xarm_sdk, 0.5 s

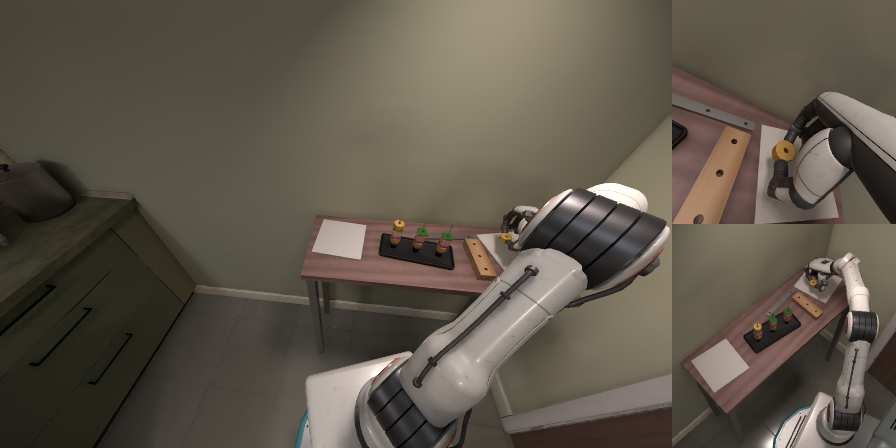R 433 -581 81, 5 7 -100, 89 -45 1, 16, tips 24 41 154, 24 94 156, 9 64 90, -14 59 80, -31 59 72. Base. Camera 21 136 683, 71 -15 -69, -21 -98 0
arm.set_servo_cartesian([432.9, -580.6, 80.7, 179.5, -4.9, 63.0])
arm.set_gripper_position(102)
arm.move_thumb(24.4, 41.3, 153.9)
arm.move_index(24.4, 93.7, 155.8)
arm.move_middle(9.0, 64.0, 89.5)
arm.move_ring(-14.1, 59.4, 80.0)
arm.move_little(-31.0, 59.3, 72.1)
base.move(0.0, 0.0, 0.0)

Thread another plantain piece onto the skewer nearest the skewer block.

arm.set_servo_cartesian([451.7, -471.4, 140.9, 179.8, -5.3, 64.3])
arm.set_gripper_position(7)
arm.move_thumb(25.1, 45.9, 152.3)
arm.move_index(25.2, 88.9, 154.0)
arm.move_middle(9.0, 64.0, 88.5)
arm.move_ring(-15.1, 61.4, 79.0)
arm.move_little(-30.1, 58.6, 72.6)
